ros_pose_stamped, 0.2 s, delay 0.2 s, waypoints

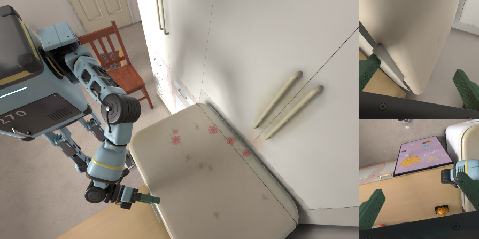R 300 0 1406, 0 0 -100, 0 100 0, 110. L 609 258 917, 59 68 -43, 27 33 90, 110. Camera 723 335 1638, -45 25 -86, 52 85 -2
right_pose: {position: {x: 0.2997, y: 0.0004, z: 1.4064}, orientation: {x: 0.000, y: -1.000, z: 0.000, w: 0.000}}
right_gripper: {position: 0.1100}
left_pose: {position: {x: 0.6094, y: 0.2578, z: 0.9169}, orientation: {x: 0.292, y: 0.793, z: 0.500, w: 0.190}}
left_gripper: {position: 0.1100}

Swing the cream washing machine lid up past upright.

right_pose: {position: {x: 0.2990, y: 0.0006, z: 1.4064}, orientation: {x: 0.000, y: -1.000, z: 0.000, w: 0.000}}
left_pose: {position: {x: 0.6088, y: 0.2898, z: 1.0023}, orientation: {x: 0.291, y: 0.806, z: 0.481, w: 0.184}}
